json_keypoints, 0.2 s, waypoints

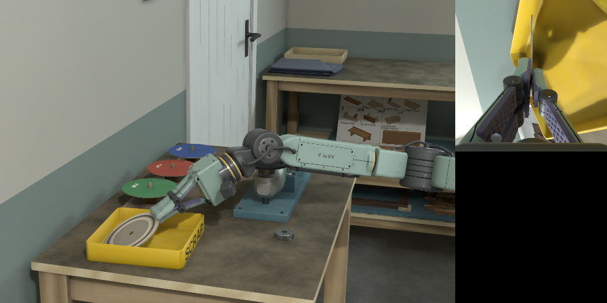R 960 153 69, 60 65 -47, -32 -34 -88, 1. Base. Camera 291 1323 604, 39 -87 -29, -91 -41 1
{"arm": {"points": [887.6, 75.5, 125.1, 963.3, 156.7, 78.2, 956.5, 149.3, 59.4]}, "base": [0.0, 0.0, 0.000]}

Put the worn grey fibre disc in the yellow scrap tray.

{"arm": {"points": [887.7, 75.8, 123.3, 963.2, 156.7, 75.7, 956.7, 149.7, 57.8]}, "base": [0.0, 0.0, 0.001]}
